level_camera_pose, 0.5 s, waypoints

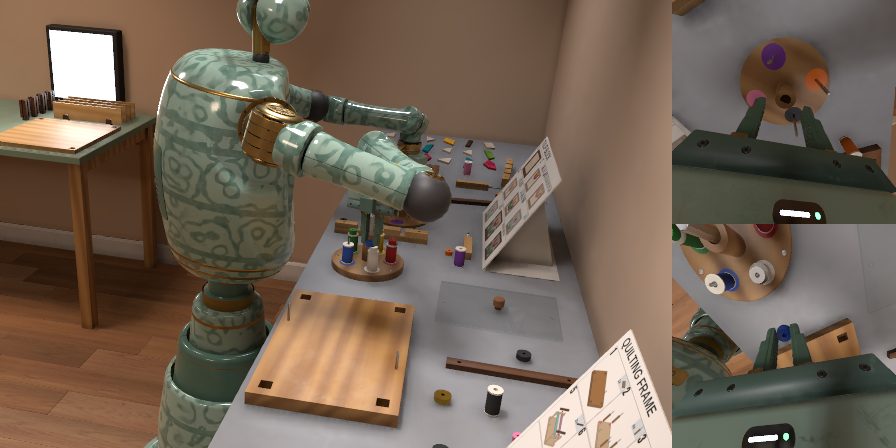R 120 647 1506, 0 100 -1, 90 -1 -44, 18. L 244 693 1983, -1 100 1, -68 -1 74, 49. Base. Camera 778, 2 38 93, 100 -6 0
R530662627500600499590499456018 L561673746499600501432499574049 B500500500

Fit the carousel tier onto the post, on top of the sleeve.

R521662651501600500593500462014
